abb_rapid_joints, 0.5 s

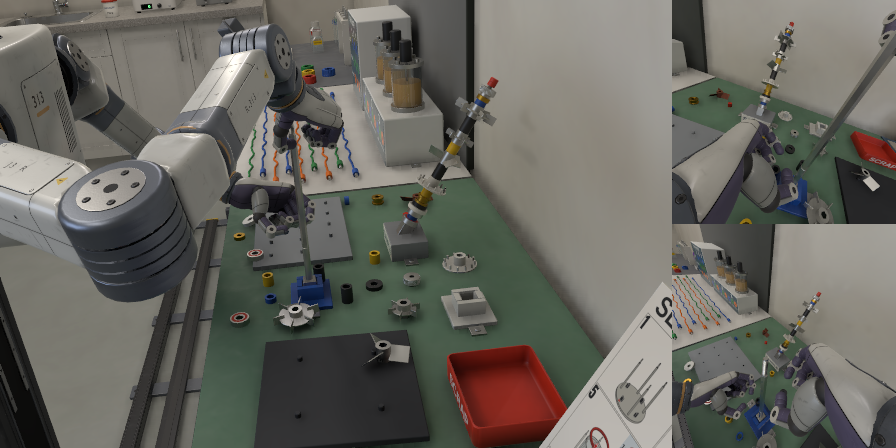R joints 84 43 -72 116 82 -61 53, 486 -13 283, -22 38 -90, 87 50 0, 11, tips 18 29 106, 17 66 108, 7 44 74, -10 40 66, -21 39 60. L joints 20 42 -57 134 -10 -67 123, 460 53 111, 40 -70 -60, -88 -48 -1, 12, tips 18 -28 106, 18 -66 108, 7 -43 74, -10 -40 66, -22 -39 60. Torso joints 653. Camera 491 -976 612, 3 90 -43, 99 -8 -9
T_ROB_R: MoveAbsJ [84.0,42.5,-72.1,115.5,82.0,-61.1,52.8], vmax, fine, tool0;
T_ROB_R: g_MoveTo 11.2;
T_ROB_R: Set_thumb [17.7,28.6,106.5];
T_ROB_R: Set_index [17.3,65.7,108.1];
T_ROB_R: Set_middle [6.6,43.8,74.0];
T_ROB_R: Set_ring [-9.8,40.2,66.1];
T_ROB_R: Set_little [-21.0,38.9,59.6];
T_ROB_L: MoveAbsJ [20.4,41.5,-57.3,134.4,-9.8,-66.8,122.8], vmax, fine, tool0;
T_ROB_L: g_MoveTo 11.5;
T_ROB_L: Set_thumb [17.7,-28.0,106.5];
T_ROB_L: Set_index [17.6,-65.7,107.6];
T_ROB_L: Set_middle [6.6,-43.3,73.8];
T_ROB_L: Set_ring [-10.0,-40.1,66.0];
T_ROB_L: Set_little [-21.7,-38.9,59.9];
Set_torso [652.8];

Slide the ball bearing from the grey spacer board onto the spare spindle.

T_ROB_R: MoveAbsJ [78.5,50.1,-74.4,127.8,76.1,-57.4,55.5], vmax, fine, tool0;
T_ROB_R: g_MoveTo 11.7;
T_ROB_R: Set_thumb [17.7,28.6,106.8];
T_ROB_R: Set_index [17.0,65.5,108.1];
T_ROB_R: Set_middle [6.6,44.0,73.5];
T_ROB_R: Set_ring [-9.9,40.6,65.6];
T_ROB_R: Set_little [-20.6,38.9,59.7];
T_ROB_L: MoveAbsJ [25.5,57.8,-58.0,133.5,-2.8,-48.0,112.1], vmax, fine, tool0;
T_ROB_L: Set_thumb [17.6,-28.0,106.4];
T_ROB_L: Set_middle [6.6,-43.2,73.8];
T_ROB_L: Set_ring [-10.1,-40.3,66.0];
T_ROB_L: Set_little [-21.5,-38.9,60.0];
